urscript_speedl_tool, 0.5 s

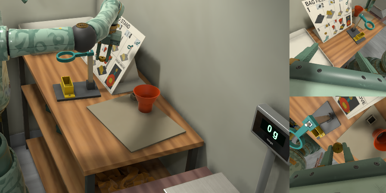R -110 798 1570, -15 99 -4, 99 15 -1, 28. L -463 695 1936, 72 63 -27, -39 4 -92, 110. Camera 1003, 4 52 85, 100 -8 0

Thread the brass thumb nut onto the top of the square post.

speedl(in_tool([0.131, -0.088, -0.064, 0.08, -0.04, -0.33]), a=5) # right
rq_move(255) # right
speedl(in_tool([0.000, 0.000, 0.000, 0.00, 0.00, 0.00]), a=5) # left
rq_move(0) # left
